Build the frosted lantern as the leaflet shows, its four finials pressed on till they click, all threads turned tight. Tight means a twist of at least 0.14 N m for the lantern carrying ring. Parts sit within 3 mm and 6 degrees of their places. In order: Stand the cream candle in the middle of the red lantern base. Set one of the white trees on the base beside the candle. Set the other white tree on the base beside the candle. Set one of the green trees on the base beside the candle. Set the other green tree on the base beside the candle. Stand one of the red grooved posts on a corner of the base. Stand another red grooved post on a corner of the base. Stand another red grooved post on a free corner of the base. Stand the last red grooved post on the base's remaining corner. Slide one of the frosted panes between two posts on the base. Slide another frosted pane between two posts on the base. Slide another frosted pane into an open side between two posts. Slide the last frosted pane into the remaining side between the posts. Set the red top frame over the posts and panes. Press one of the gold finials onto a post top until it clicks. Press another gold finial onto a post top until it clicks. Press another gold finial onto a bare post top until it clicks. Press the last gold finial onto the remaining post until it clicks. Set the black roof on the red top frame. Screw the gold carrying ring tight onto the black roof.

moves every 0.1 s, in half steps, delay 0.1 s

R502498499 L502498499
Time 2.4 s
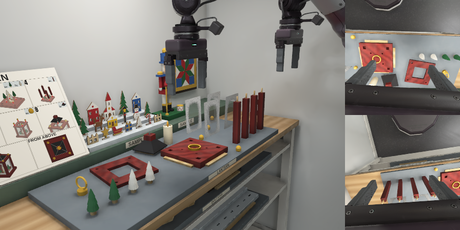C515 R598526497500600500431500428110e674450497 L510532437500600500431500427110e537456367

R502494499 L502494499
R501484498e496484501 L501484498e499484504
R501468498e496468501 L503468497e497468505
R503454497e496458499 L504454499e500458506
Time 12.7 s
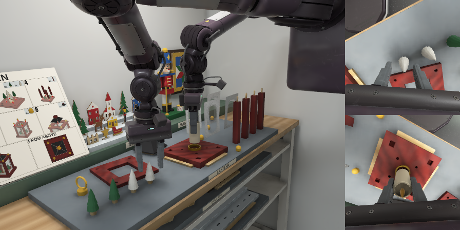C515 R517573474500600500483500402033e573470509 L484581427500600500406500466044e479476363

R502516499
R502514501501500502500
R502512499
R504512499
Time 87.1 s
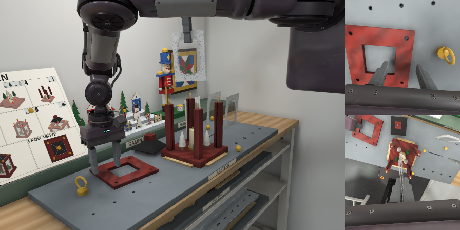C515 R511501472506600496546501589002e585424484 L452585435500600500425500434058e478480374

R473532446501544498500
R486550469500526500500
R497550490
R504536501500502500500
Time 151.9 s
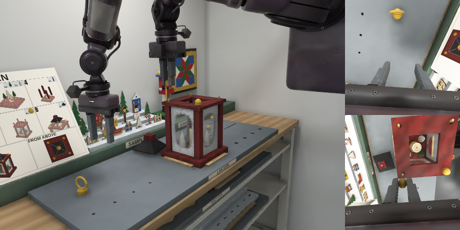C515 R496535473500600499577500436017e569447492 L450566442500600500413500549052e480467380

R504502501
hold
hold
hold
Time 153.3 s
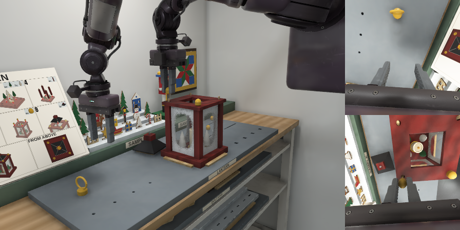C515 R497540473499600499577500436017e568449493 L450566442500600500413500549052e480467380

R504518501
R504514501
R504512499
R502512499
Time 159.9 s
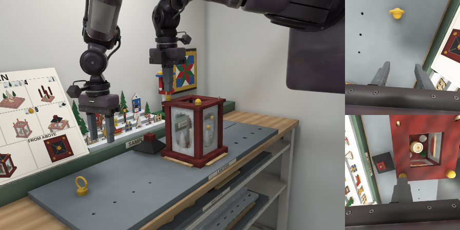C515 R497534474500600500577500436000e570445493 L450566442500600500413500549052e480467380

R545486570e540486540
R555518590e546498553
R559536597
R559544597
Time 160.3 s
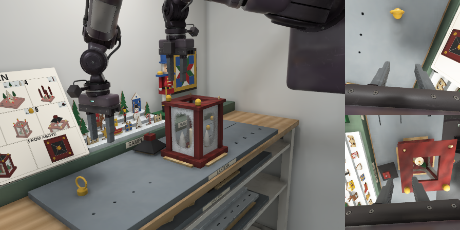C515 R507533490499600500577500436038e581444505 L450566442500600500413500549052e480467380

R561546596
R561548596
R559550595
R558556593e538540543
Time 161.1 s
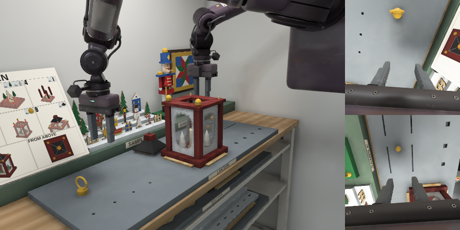C515 R530559531500600499577500436038e600462525 L450566442500600500413500549052e480467380

R527594542e498574515
R518590526
R510570512
R505548503
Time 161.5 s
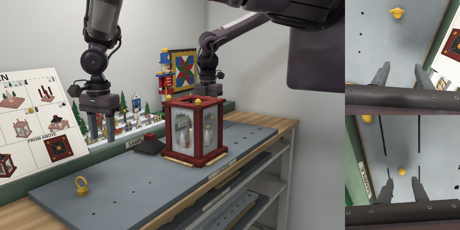C515 R536580540500600499577500436038e600475528 L450566442500600500413500549052e480467380

R501524498
R501506498
hold
hold
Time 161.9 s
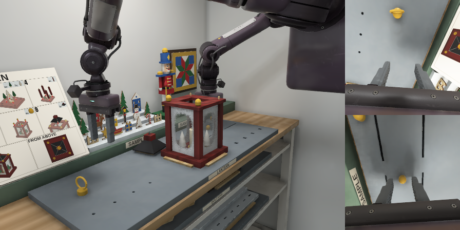C515 R536585540500600500577500436038e600477527 L450566442500600500413500549052e480467380

hold
hold
R501498498
R499498496
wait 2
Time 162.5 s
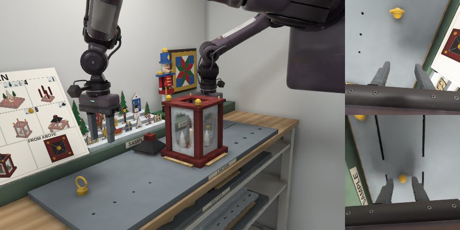C515 R535584539500600500577500436038e599477527 L450566442500600500413500549052e480467380

hold
R503512497
R503524495
R501528498
R502522499500500500462
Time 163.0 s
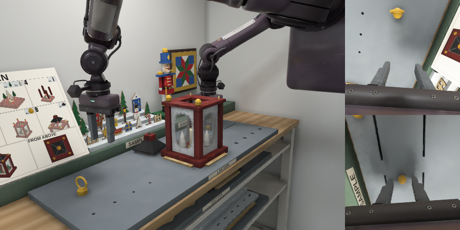C515 R535588539500600500577500436038e598480527 L450566442500600500413500549052e480467380

R504512499
hold
R502498499
hold
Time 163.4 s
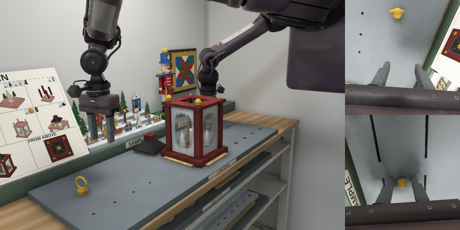C515 R535591539500600500577500436027e598481527 L450566442500600500413500549052e480467380

hold
R502494499
R501474498
R501450496
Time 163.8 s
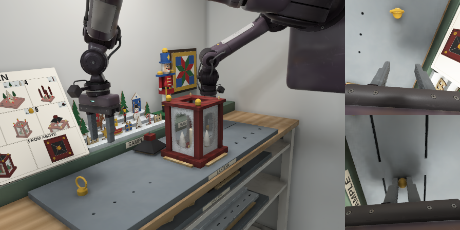C515 R535590539500600500577500436017e599479527 L450566442500600500413500549052e480467380

R502430480
R504416459e513454500
R505414434e510452497
R503420415
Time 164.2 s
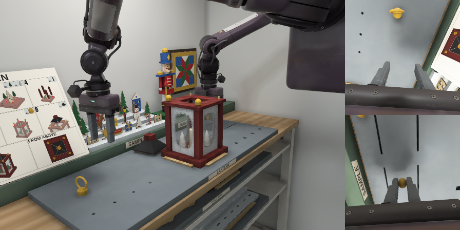C515 R535574533499600500577501436017e603469528 L450566442500600500413500549052e480467380

R503426409
R503426407
R505426406
R502426405e486450481
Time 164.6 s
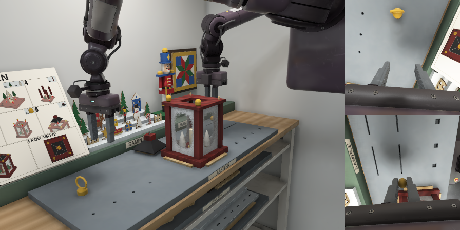C515 R536557513499600500577501436017e605462527 L450566442500600500413500549052e480467380

R502424405e480432470
R505424406e481430466
R505428408e482434462
R503434413e482440462
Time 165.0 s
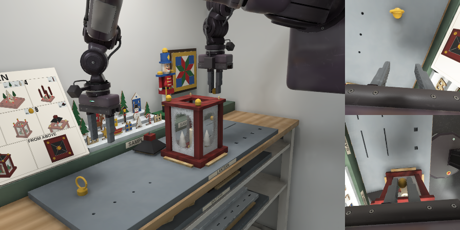C515 R537541493499600500577501436017e602447519 L450566442500600500413500549052e480467380

R503452422e480462469
R503476436e479482479
R502506460
R502526480
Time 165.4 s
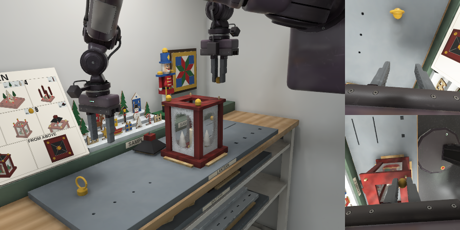C515 R537532477500600500577500436017e598442514 L450566442500600500413500549052e480467380

R505522494
R504508499
hold
hold
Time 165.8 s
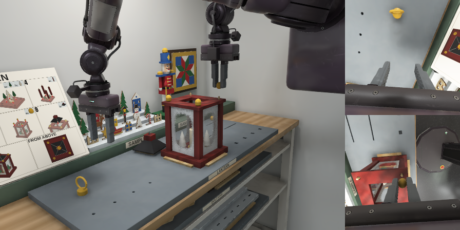C515 R537536476500600500577500436017e596443515 L450566442500600500413500549052e480467380

hold
hold
R503498503
R503500503
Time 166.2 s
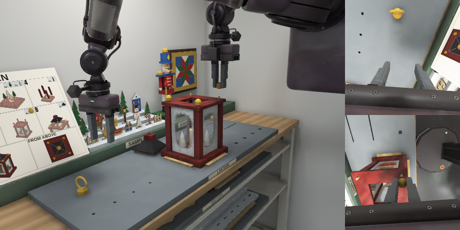C515 R537536476500600500577500436017e597443515 L450566442500600500413500549052e480467380

hold
hold
hold
R502510501
R502520501
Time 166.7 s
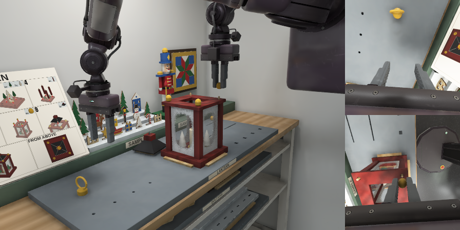C515 R537537476500600500577500436017e596444515 L450566442500600500413500549052e480467380

R502524501
R502522501
R502518499
R504514499
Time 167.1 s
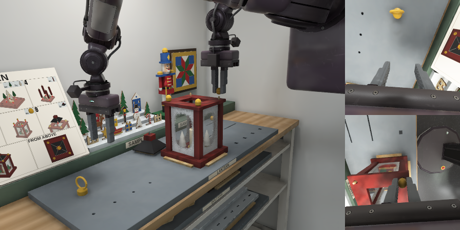C515 R537542476500600500577500436017e595446516 L450566442500600500413500549052e480467380

R504512499
R502512499
R502508499
hold
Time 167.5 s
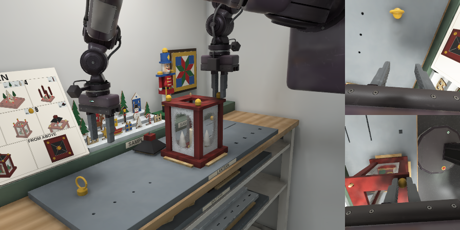C515 R537544476500600500577500436017e594447516 L450566442500600500413500549052e480467380

hold
R504502501500500500521
hold
hold
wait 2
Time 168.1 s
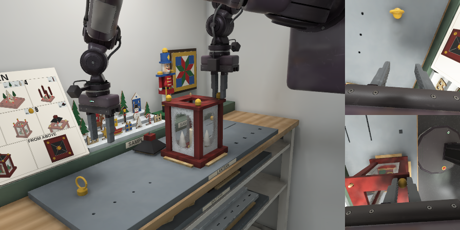C515 R537545476500600500577500436032e594448516 L450566442500600500413500549052e480467380

hold
R502492499
R502480499
R502472499
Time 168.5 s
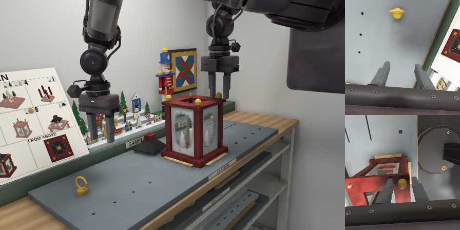C515 R537544476500600500577500436038e594447516 L450566442500600500413500549052e480467380

R504474499
R504482499
hold
hold
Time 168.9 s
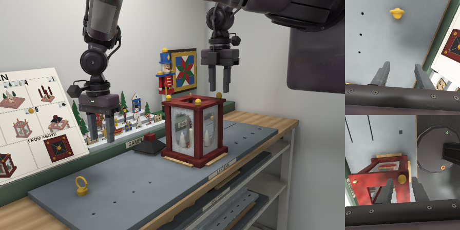C515 R537539476500600500577500436038e596445516 L450566442500600500413500549052e480467380

R502498499500500500462
R502498499
hold
hold
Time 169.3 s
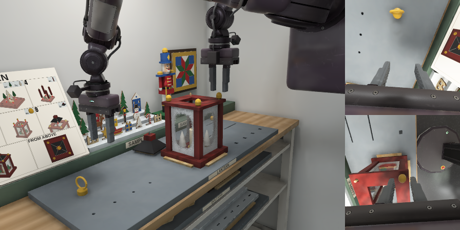C515 R537539476500600500577500436018e595445516 L450566442500600500413500549052e480467380

hold
hold
R502500501
R502506501
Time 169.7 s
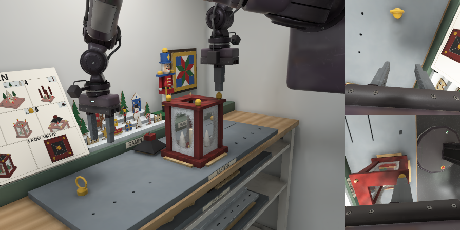C515 R537539476500600500577500436000e595445516 L450566442500600500413500549052e480467380

R502512499
R504516499
R504520499e491506499
R504528501e489508499
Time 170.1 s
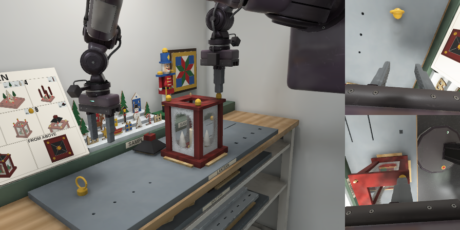C515 R536540476499600500577501436000e595446516 L450566442500600500413500549052e480467380

R504532501
R507534502
R507530502
R507518502
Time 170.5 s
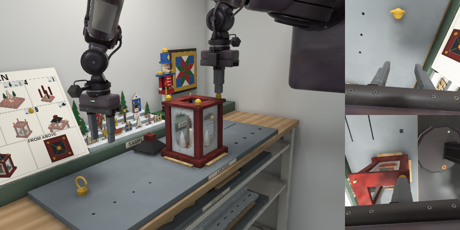C515 R536540476499600500577501436000e595445515 L450566442500600500413500549052e480467380

R507504502
R506500500
hold
hold
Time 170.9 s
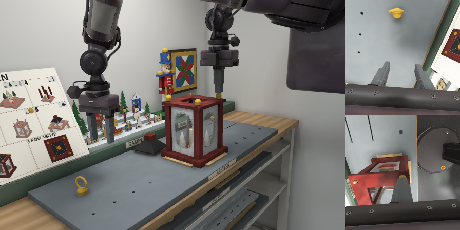C515 R537540476500600500577500436000e595445515 L450566442500600500413500549052e480467380

hold
hold
hold
R502478501500502500538
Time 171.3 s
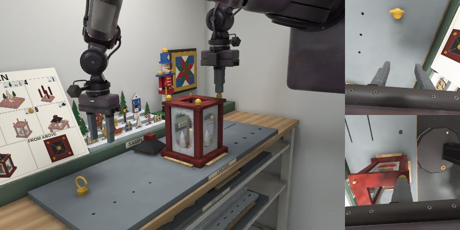C515 R537540476500600500577500436000e595445515 L450566442500600500413500549052e480467380

R502456508500504500500
R505460530500512500500
R507480556500520500500
R509510583500530500500e534512521
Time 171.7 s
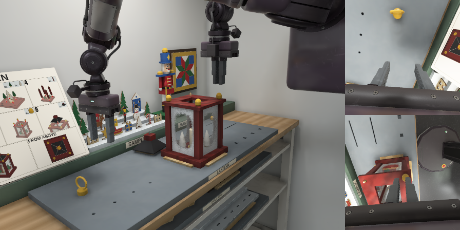C515 R537533483500600500571500429026e601443517 L450566442500600500413500549052e480467380

R510534601500538500500e533524525
R511546610500540500500e530534529
R513550609500542500500e525534526
R512548607501542502500
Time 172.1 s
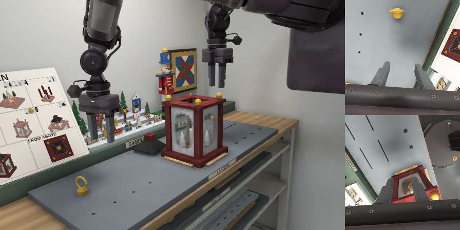C515 R539543506500600499546499411038e608449523 L450566442500600500413500549052e480467380

R510548608502542501500
R511548610502542499500
R510548608500540500500
R510548608501540502500
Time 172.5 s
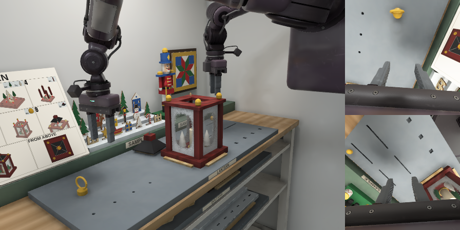C515 R541554530500600499516499401038e611458527 L450566442500600500413500549052e480467380

R510548608502542501500
R510548608502542499500
R510548608502540499500
R510548606502540501500
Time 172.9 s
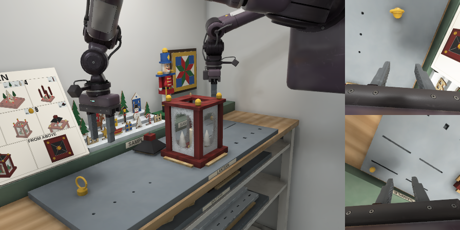C515 R543565555500600499484500401038e607467528 L450566442500600500413500549052e480467380

R508550602502540501500e450568494
R507558584500534500500e438580488
R504566561500524500500e430576477
R502558533502514501500e449560478
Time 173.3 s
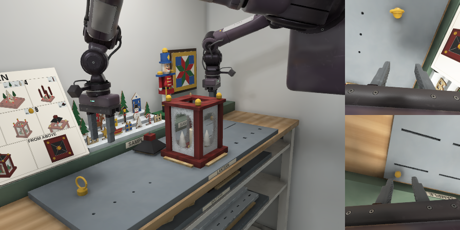C515 R544578575500600499460499408038e596481526 L450566442500600500413500549052e480467379

R500546508e469544482
R499524496
hold
R501498496
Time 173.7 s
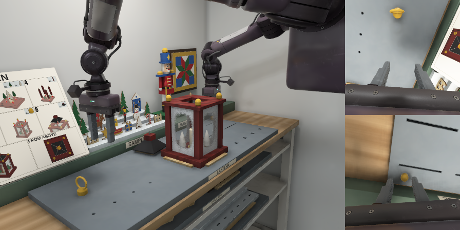C515 R544584576500600500458500409038e594486525 L450566442500600500413500549052e480467379

hold
R503500495
R502512493
R503524491
R504526493
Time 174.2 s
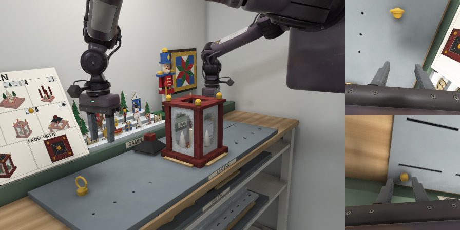C515 R544587576500600500458500409038e593488524 L450566442500600500413500549052e480467379

R503520495500500500462
R503510495
hold
R505498494
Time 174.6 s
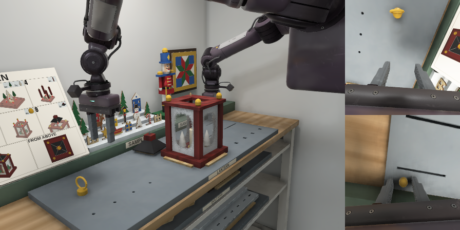C515 R544591576500600500458500409038e592491523 L450566442500600500413500549052e480467379

hold
hold
hold
hold
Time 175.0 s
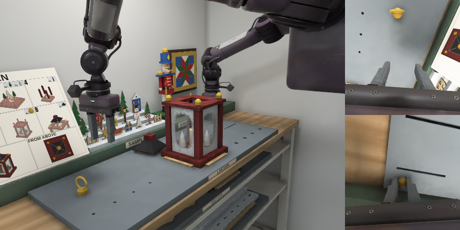C515 R544591575500600500458500409017e592490523 L450566442500600500413500549052e480467379

R503494495
R503474497
R504448493
R498428473
R488418447
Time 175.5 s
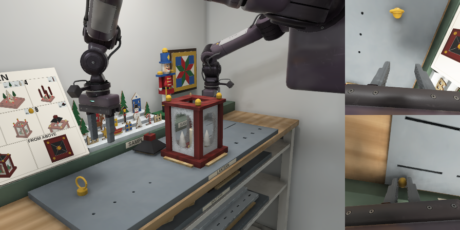C515 R544583575500600501458500409017e597483526 L450566442500600500413500549052e480467379

R476422424
R469432407e513456502
R464436398e506462498
R464436398e498464494
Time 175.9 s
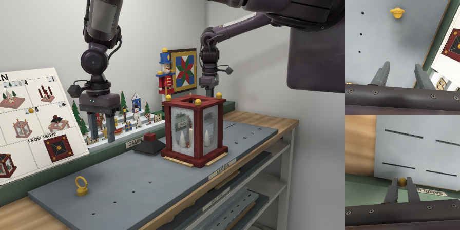C515 R538567557500600501458501409017e603473528 L450566442500600500413500549052e480467380

R467436399e488458489
R467436399e475446480
R464436398e470446476
R464436398e466446471
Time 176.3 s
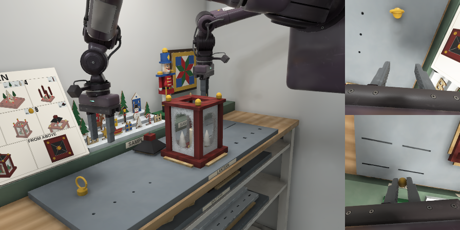C515 R530553535500600501458501409017e601461525 L450566442500600500413500549052e480467380

R467438399e465450467
R468438401e463448461
R466438402e460452458
R466440404e461452454
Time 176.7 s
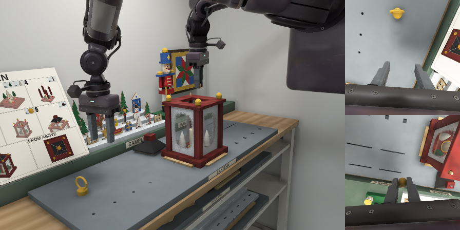C515 R522539513500600501458501409017e593449517 L450566442500600500413500549052e480467380

R472458415e464466457
R478480429e465486467
R486510454
R496530480
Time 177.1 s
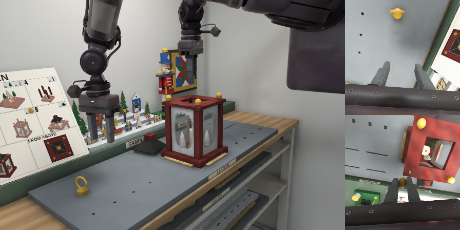C515 R516532496500600501458501409017e587445510 L450566442500600500413500549052e480467380

R501524496
hold
R504498499501500502500
R504498499
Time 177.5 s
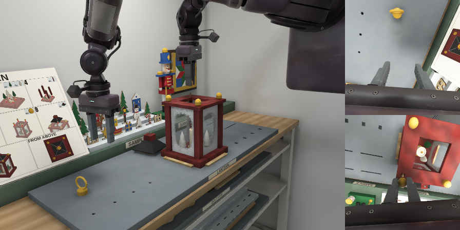C515 R515536495500600500458500409017e586447511 L450566442500600500413500549052e480467380

hold
R502502501
R502512501
R502520499
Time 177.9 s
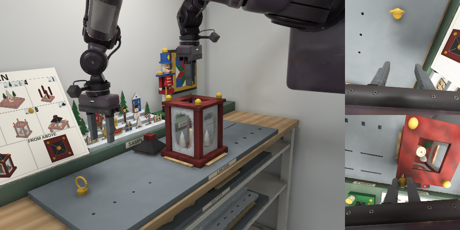C515 R515537494499600501458500409017e586447511 L450566442500600500413500549052e480467380

R504522499
R504520499
R502516499
R502516499
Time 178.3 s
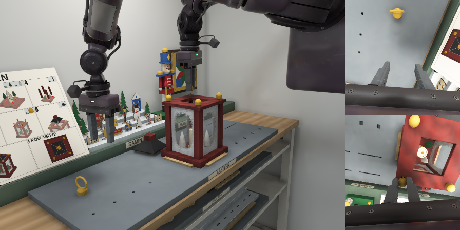C515 R515542494499600501458500409017e585450512 L450566442500600500413500549052e480467380

R504514501
R504512501
hold
R504504499
